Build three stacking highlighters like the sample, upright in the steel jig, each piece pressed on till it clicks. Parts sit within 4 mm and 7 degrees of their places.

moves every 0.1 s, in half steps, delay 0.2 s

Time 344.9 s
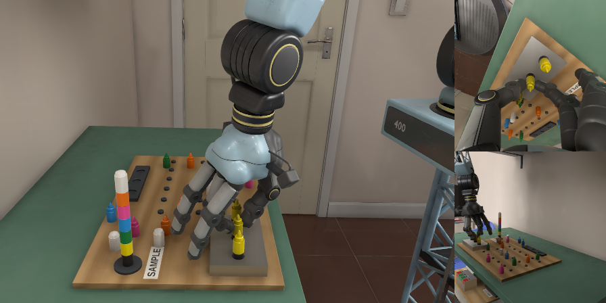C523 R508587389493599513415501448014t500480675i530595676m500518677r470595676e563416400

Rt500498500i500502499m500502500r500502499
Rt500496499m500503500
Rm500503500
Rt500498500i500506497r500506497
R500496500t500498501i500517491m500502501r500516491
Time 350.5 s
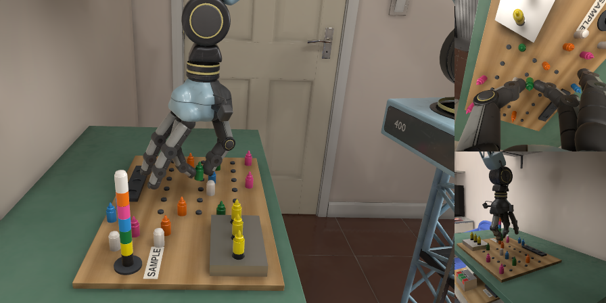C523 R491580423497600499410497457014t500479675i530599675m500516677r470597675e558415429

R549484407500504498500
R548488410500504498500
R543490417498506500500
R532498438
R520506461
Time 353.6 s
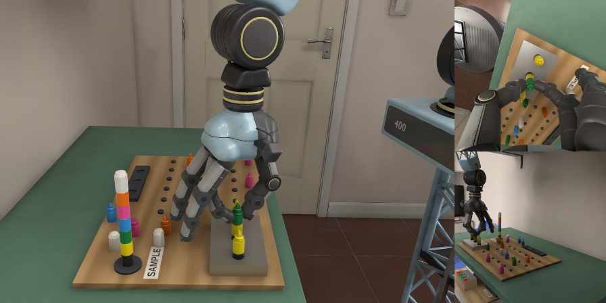C523 R508582389500600499407499463011t500482674i530595676m500516677r470595676e563414412

Rm500500499
Rt500500499m500500499
Rt500500499m500500499
Rt500498500m500502500
Rt500497500m500503500
Rt500497500m500503500
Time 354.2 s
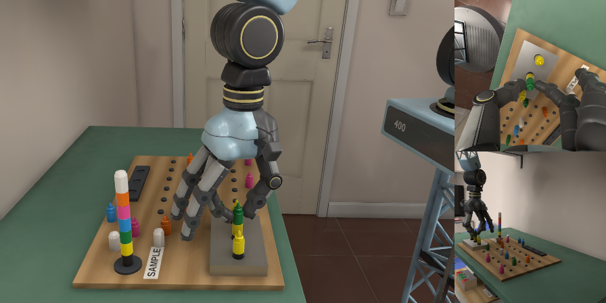C523 R508582389500600499407500463016t500479674i530595676m500518677r470595676e563414412

Ri500505497m500503500r500506497
R500496500t500498501i500516491m500503501r500517491
R498484502t500498501i500520488r500517490
R498472511500502500500t500498501i500519488m500502501r500516490
R496474540t500498501i500512492r500513490
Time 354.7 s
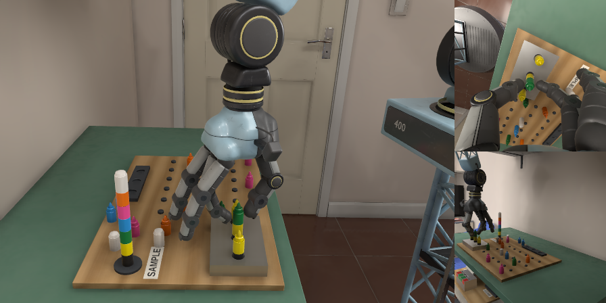C523 R508582389500600499407500463023t500476675i530600673m500522677r470601674e563414412

R493484569500504500500i500509494r500512491
R487496591500506500500i500507495m500501500r500508493
R485504599500508502500
R486510603500508502500i500502498r500502498
R488512605500506502500
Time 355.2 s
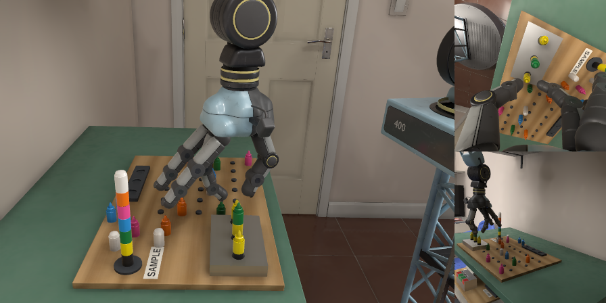C523 R506577402500600499406500466027t500474676i530623659m500524678r470622659e567411419

R488510605500506500500i500502498
R488510605500506500500i500503497
R486510605502506502500
R486512605502506502500
R486512605502508502500i500504496
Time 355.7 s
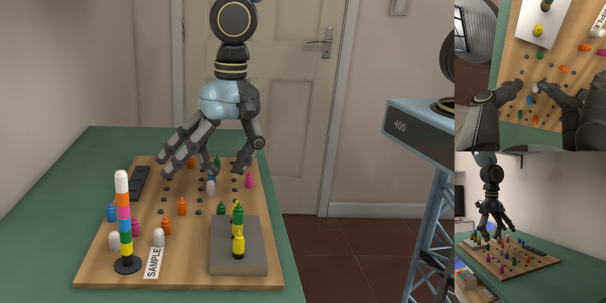C523 R503580429499600498404499472028t500474676i530622659m500524678r470624657e564412431

R486512605500508502500
R487510601500506502500
R489510592500506502500
R491508572
R494506548502504500500
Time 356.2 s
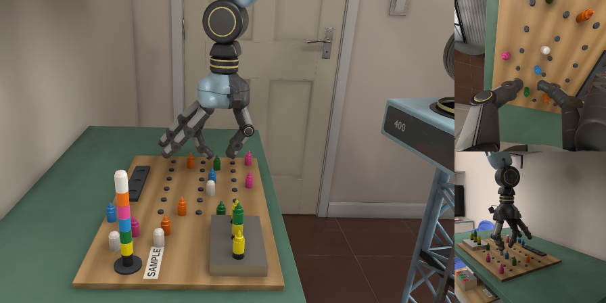C523 R499583459498600499403497478028t500474676i530622659m500524678r470624657e560416447

R497502525
hold
hold
hold
R500514498
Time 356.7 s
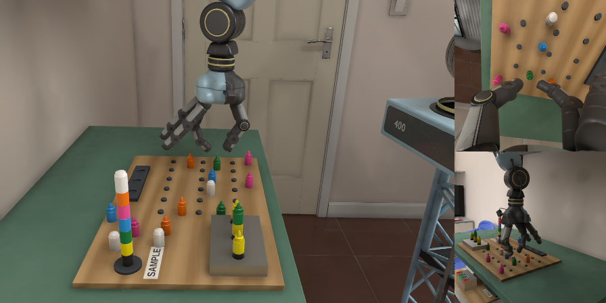C523 R498584468498600499402498480028t500474676i530622659m500524678r470624657e559417450

R500528498500500502500
R500540500
R500542500t500502500i500503498m500499500
R502534500t500505500m500495500
R500524500m500492500
